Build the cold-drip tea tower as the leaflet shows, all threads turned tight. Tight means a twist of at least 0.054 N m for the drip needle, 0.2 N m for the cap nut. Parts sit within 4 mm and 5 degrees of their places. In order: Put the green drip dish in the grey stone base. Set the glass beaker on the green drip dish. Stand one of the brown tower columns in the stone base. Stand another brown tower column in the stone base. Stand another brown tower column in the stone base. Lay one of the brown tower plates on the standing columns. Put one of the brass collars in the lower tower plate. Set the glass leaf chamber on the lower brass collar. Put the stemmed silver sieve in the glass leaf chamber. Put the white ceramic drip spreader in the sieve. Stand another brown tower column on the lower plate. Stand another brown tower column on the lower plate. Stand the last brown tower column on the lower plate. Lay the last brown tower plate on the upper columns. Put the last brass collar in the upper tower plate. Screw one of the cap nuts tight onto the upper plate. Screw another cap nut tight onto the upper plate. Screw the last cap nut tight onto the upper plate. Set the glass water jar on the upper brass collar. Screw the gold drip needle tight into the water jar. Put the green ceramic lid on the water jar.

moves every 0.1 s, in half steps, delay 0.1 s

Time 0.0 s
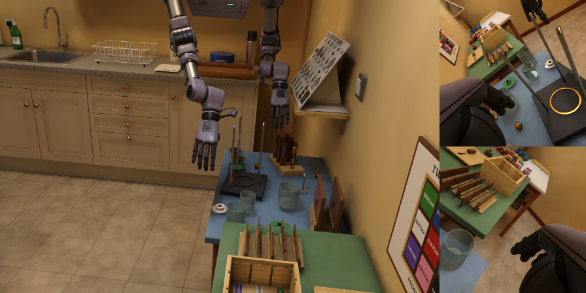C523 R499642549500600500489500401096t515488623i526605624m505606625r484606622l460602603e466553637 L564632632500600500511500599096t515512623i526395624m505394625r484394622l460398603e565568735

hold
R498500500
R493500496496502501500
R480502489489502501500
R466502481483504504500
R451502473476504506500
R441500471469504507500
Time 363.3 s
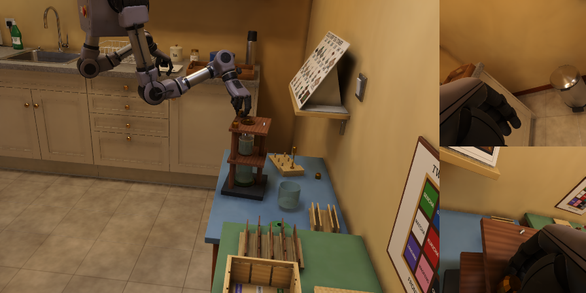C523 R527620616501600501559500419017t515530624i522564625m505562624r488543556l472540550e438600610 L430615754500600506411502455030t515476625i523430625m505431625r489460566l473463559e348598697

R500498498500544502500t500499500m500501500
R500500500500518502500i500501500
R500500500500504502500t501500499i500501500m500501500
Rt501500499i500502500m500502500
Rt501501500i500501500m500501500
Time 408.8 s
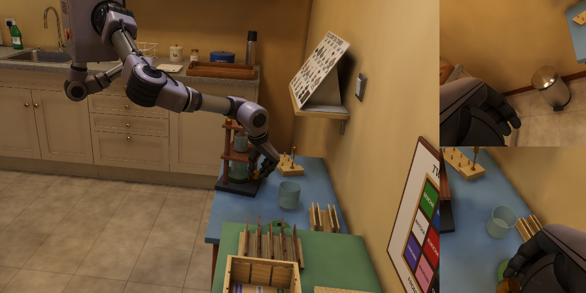C523 R537641527473596497588526539017t515529624i522562626m505561625r488543556l472540551e453564499 L426633718500600506411502455030t515476625i523430625m505431625r489460566l473463559e344616662

hold
R504486524502490499500
R510470552506480500500
R511452571507472498500
R507444580509466496500
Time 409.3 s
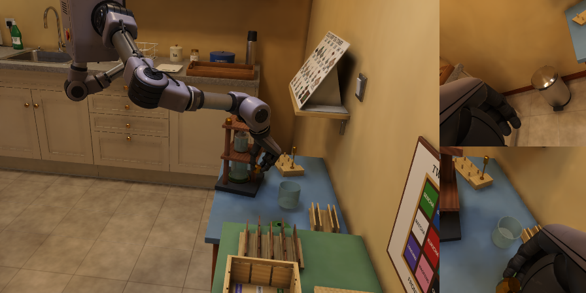C523 R538637534474596497584524548017t515529624i522562626m505561625r488543556l472540551e454566500 L426633718500600506411502455030t515476625i523430625m505431625r489460566l473463559e344616662

R504440581507464496500
R504442581507464496500
R507442586505462495500
R511442587506462493500
R514446594506462491500
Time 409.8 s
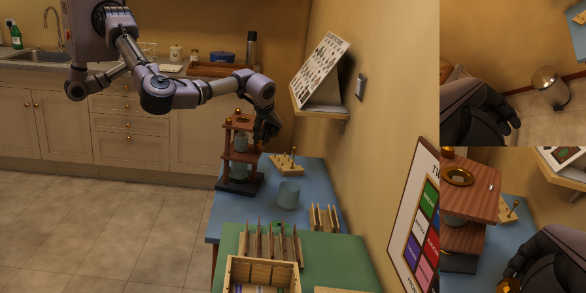C523 R540621556480598495564517575017t515529624i522562626m505561625r488543556l472540551e460572507 L426633718500600506411502455030t515476625i523430625m505431625r489460566l473463559e344616662

R512452594508464492500
R508458593510464494500
R504460590510464494500
R500468581510464494500
R497474571510466492500
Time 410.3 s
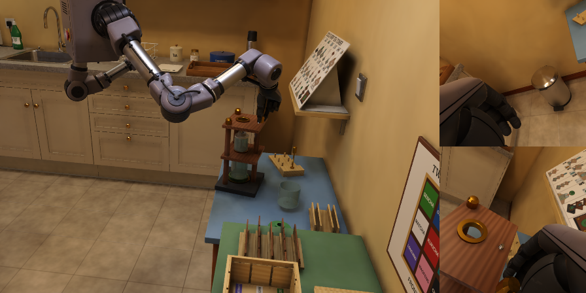C523 R543610580489599498536506593017t515529624i522562626m505561625r488543556l472540551e470586528 L426633718500600506411502455030t515476625i523430625m505431625r489460566l473463559e344616662

R495482563512466493500
R494490556510464492500
R497500547506464493500
R501508537504464493500
R505516530500464494500
